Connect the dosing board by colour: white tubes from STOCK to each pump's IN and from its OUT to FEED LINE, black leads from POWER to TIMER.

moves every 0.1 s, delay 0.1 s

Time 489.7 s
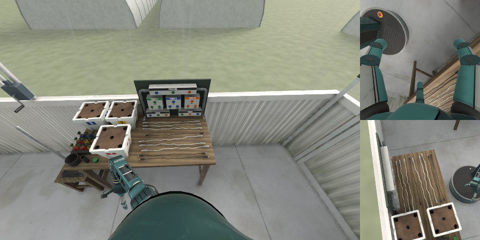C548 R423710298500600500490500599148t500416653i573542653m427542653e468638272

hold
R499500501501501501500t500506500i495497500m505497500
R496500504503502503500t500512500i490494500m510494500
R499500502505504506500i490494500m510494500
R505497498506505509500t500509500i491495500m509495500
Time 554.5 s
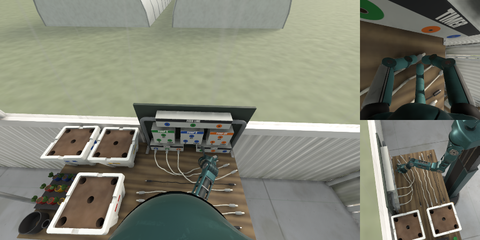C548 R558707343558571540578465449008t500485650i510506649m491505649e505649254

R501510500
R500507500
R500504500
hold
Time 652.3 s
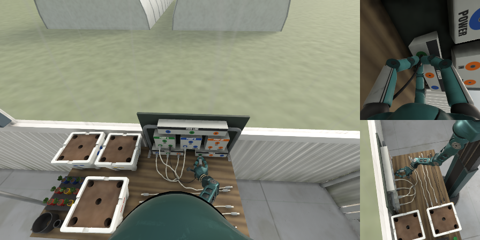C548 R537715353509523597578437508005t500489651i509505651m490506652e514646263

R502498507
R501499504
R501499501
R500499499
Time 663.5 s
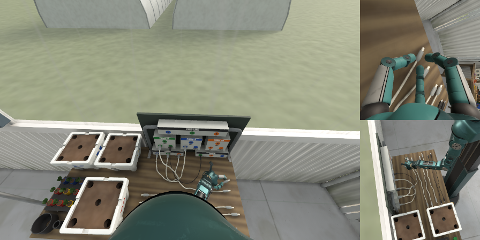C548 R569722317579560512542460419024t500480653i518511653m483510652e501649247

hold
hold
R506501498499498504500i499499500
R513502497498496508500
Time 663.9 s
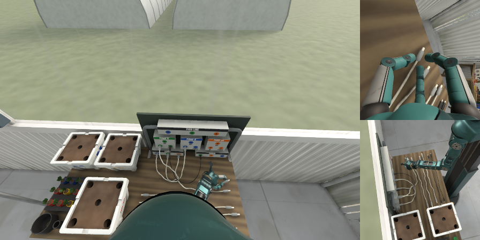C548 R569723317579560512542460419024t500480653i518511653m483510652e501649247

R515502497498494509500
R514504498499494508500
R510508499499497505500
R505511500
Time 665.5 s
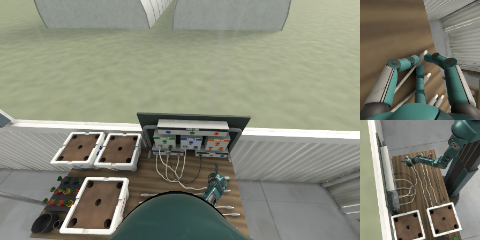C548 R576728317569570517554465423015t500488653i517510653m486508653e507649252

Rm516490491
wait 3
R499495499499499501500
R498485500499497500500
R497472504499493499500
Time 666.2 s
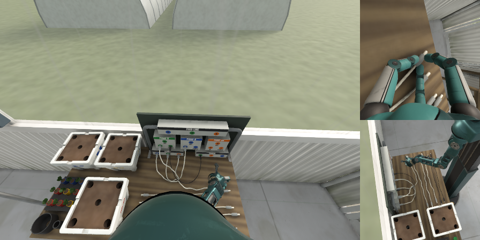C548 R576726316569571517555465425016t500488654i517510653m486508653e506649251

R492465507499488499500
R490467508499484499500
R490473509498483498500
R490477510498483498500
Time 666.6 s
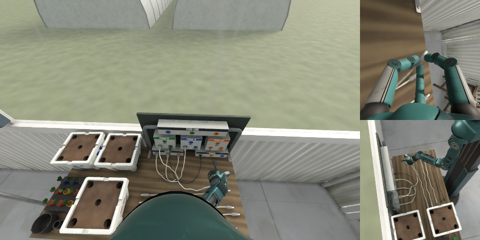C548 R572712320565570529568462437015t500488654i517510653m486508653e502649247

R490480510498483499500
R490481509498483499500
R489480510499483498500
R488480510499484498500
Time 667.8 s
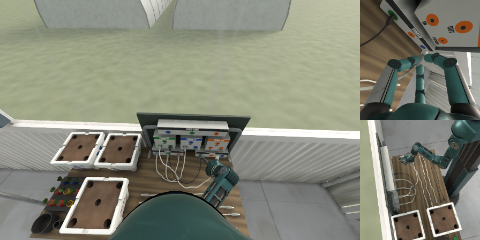C548 R556687333535569564588453502016t500488654i517510653m486508653e506649250

R489488514499483498500
R490494518499485498500
R492500521498489499500
R495504518498494500500
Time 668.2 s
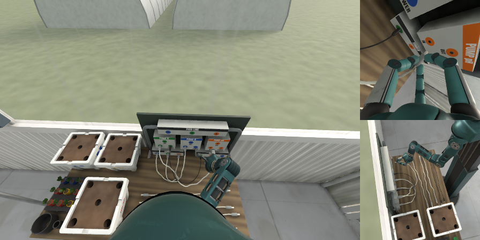C548 R550682340520569569583450526016t500488654i517510653m486508653e510648256

R498506513499497500500
R500504507
hold
R500500500
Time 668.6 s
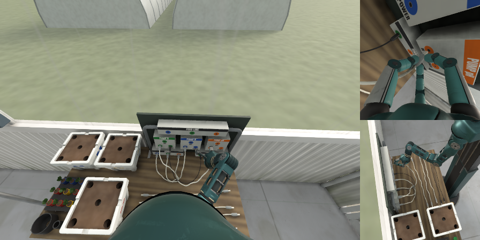C548 R549684345517570569582451530016t500488654i517510653m486508653e513646260

hold
hold
R500500502
R501499503500501500500
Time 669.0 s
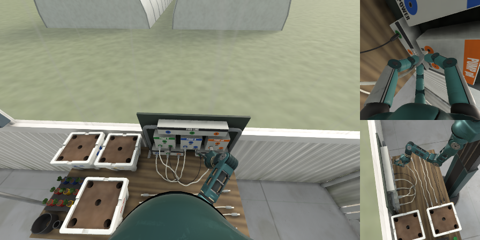C548 R549684345517570569582451530016t500488654i517510653m486508653e513646260

R501499504
R500500504
R500500504
R500500504
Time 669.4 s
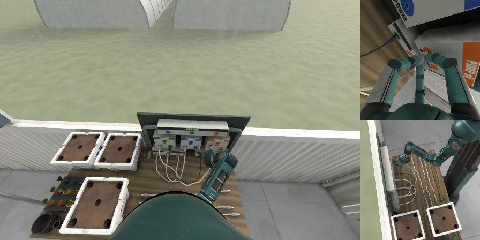C548 R549684347517570569582451530016t500488654i517510653m486508653e513646261

R500500503
R500500502
hold
hold
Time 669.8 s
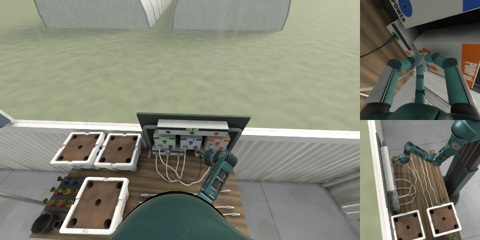C548 R550684348518570569582451530016t500488654i517510653m485508653e514646263

hold
R500500504
R500500506
R500499507
R500498508
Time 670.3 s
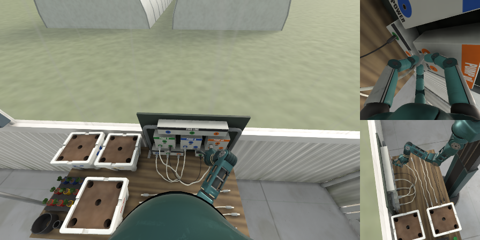C548 R549684349517571569582451530016t500488654i517510653m485508653e514646263

R501498510
R501499511
hold
hold
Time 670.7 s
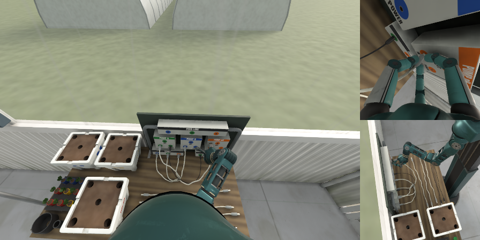C548 R549684351517571568582451530016t500489653i517510653m485509653e515645265

hold
R501500503t500507497m509495496
R501501500502499499500t500499500m501500500
R501503499508498499500i501501500m499500500
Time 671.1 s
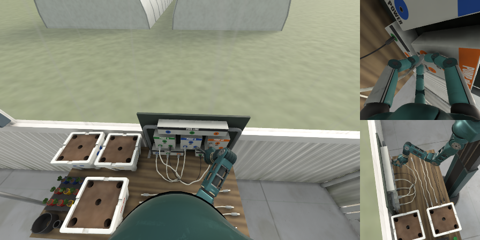C548 R549684351517571569582451530016t500489654i517510653m485509653e515645265

R501505498515497499500t500498500i502501500m499501500
R502505497518496499500t500498499i503502500m499501499
R502506497518496499500t500497500i503502500m498501500
R502506497519496499500t500492499i503502500m497502499
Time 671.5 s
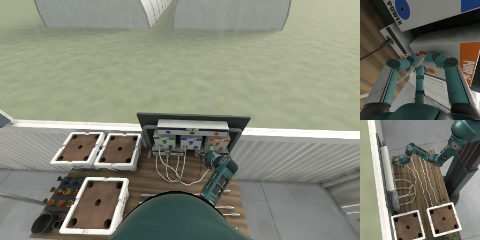C548 R550685350515556581580445524020t500486654i519511653m483510654e512647258

R502505498519496499500i501500500m498501499
R501505498518496499500t500496499i499499500m501500499
R501505498517496498500t500500499i497498500
R501503499510497499500i496498500
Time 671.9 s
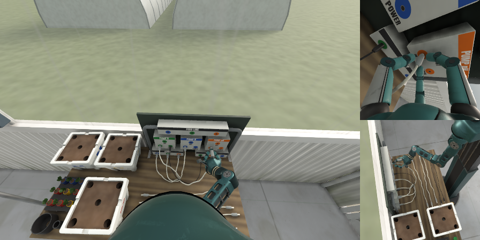C548 R550687349510531595578439512028t500479653i521512653m481511653e510648253

R500500500503499500500t500501500
hold
hold
Rt500502500i497498500m502499500
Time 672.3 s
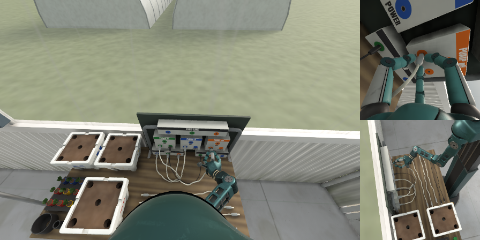C548 R551687349508522597578437508024t500480652i517510653m482510652e510648253

Rt500505500i495497500m504497500
Rt500505500
Rt500505500i495497500m505497500
Rt500505500i495497500m505497500
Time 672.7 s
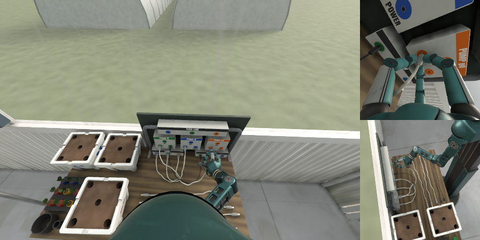C548 R550687349508522597578437508015t500484653i513507653m486508653e510648253

Rt500500499i495497500m502499500
Rt500516491i480488486m520489487
Rt500530479i464479466m536479467
Rt500540467i456475445m545474447
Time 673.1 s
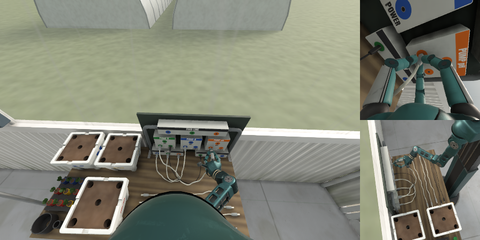C548 R551687349508522597577437508009t500486652i510506653m488507653e510648253

R500500502t500539468i457475448m544475449
R500499503t500538469i458476450
R500499505i458476451m543475450
R501499508t500537470
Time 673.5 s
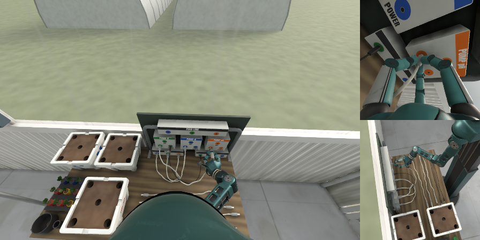C548 R550687350508522597578437508007t500487651i509505651m489507651e511648254

R501499510
R501499511
R502499513
R502499515
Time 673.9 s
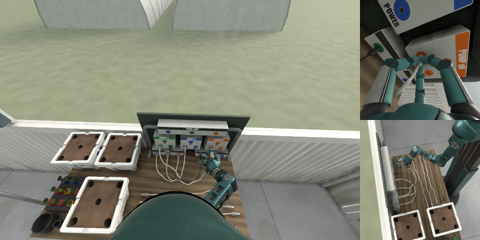C548 R550687352508523597578438508007t500487651i509505651m489507651e511648255

R502499517501500499500
R502499519
R502499520
R502499518m543475452
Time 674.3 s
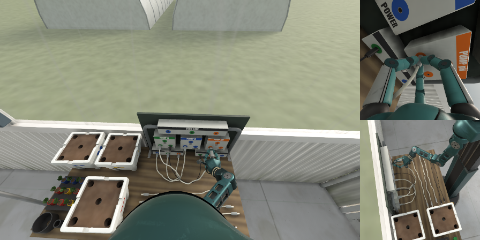C548 R550687353508522597578438508007t500487651i508505651m489507651e512648257

hold
hold
hold
R502499515
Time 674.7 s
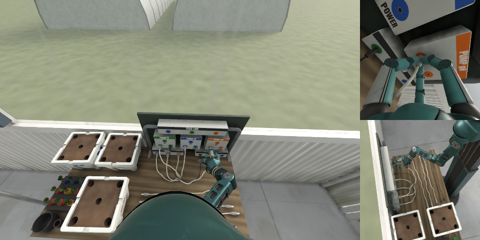C548 R550687354508522597578438508007t500487651i508505651m489507651e512648258

R501499511
R501500508
R501500504
R500500501
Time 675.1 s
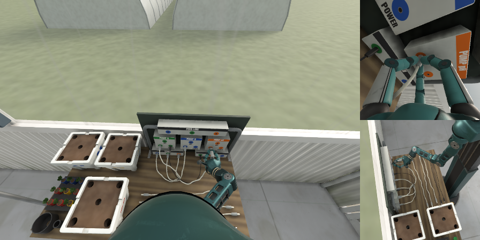C548 R551687352508522597578437508007t500487651i508505651m489507651e511648255

R500501498
hold
R500500498
hold
hold
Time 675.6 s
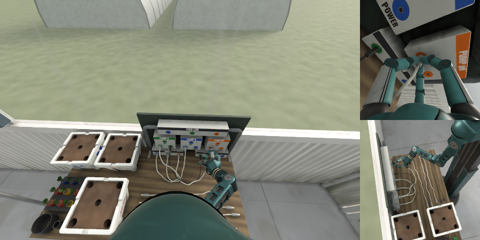C548 R551686351508522597577437508007t500487651i508505651m489507651e511648254

Rt500521487i474485479m527485480
Rt500501500i499500500m501500500
Rt500499500i501500500m499500500
Rt500499500i501500500
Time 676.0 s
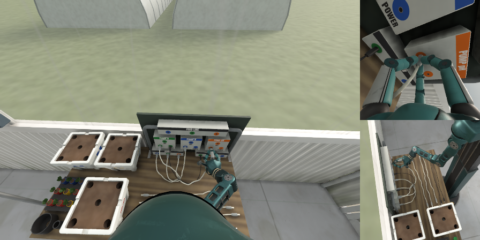C548 R551686351508522597577437508009t500486651i509505651m488507652e511648254

Rt500499499i500500499m499500499
Rt500498499i501500499m499501499
Rt500497499i502501499m498501499
Rm498501500
R500500500t500499500
Rt500500501i504502501
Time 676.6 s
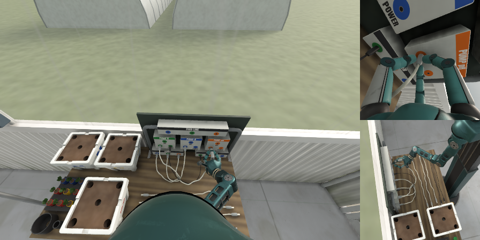C548 R551687350508522597577437508017t500481651i513507651m485509651e511648254

R499498497499500500500t500499501i504502501m498501501
R498493490497500500500t500499501i504502501
R493489483494499500500t500499501
R486486478491497500500t500499501
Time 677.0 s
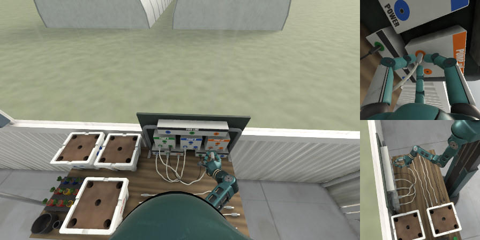C548 R550685347508525596577437510022t500481652i516510652m483510652e509648252

R477488475489494499500
R470495475488490499500
R463503476490487499500
R459509476492485498500
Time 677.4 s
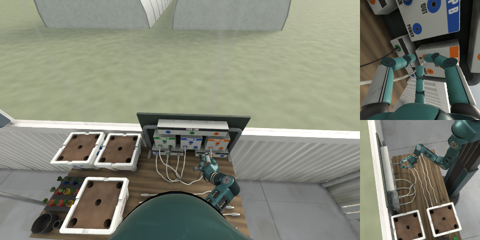C548 R539681336498541591574440529023t500480653i517510652m483510652e503649247

R461512479494485498500
R468512484496488498500
R479509489498492499500
R491504495
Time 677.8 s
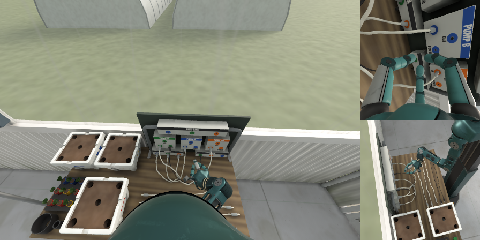C548 R523687328482549586565440547023t500480653i517510652m483510652e497649242

hold
hold
hold
hold
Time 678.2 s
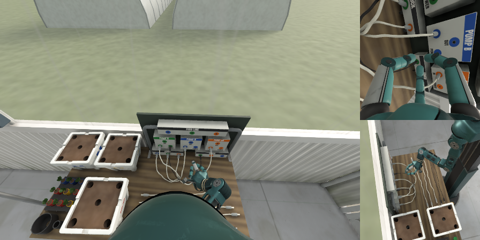C548 R521687327481549585564441548023t500480653i517510652m483510652e496649241

B496500500
B483500500
B468500500
B459500500
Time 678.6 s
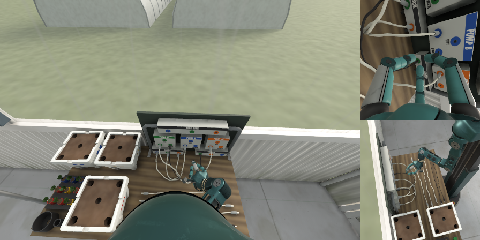C548 R522688326481549585564441549023t500480653i517510652m483510652e497649240

B460500500
B470500500
R499501503 B487500500
R499503508499499500500
